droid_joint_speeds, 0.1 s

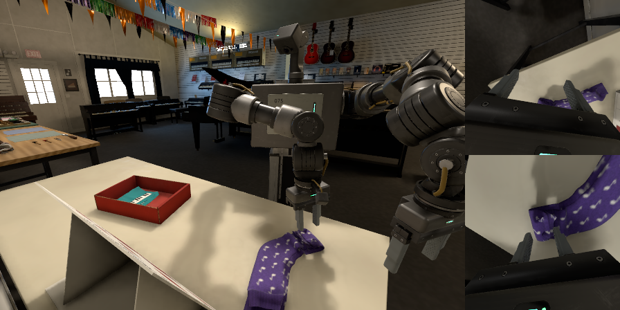R joints 96 -4 -105 83 -70 11 -32, 490 49 869, -6 10 -99, 51 -85 -11, 42. L joints 107 6 -137 50 -65 47 -14, 664 216 937, -9 -5 -99, 51 -86 0, 90. Torso joints 687. Base. Camera 1067 -31 1254, -92 -23 -30, -23 97 -2

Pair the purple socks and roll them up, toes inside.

[0.06, -0.22, -0.08, -0.07, -0.14, -0.04, 0.12, 0.62, -0.02, -0.03, -0.02, -0.04, 0.00, 0.02, 0.00, 0.18, 0.004, 0.000, 0.000, 0.00]
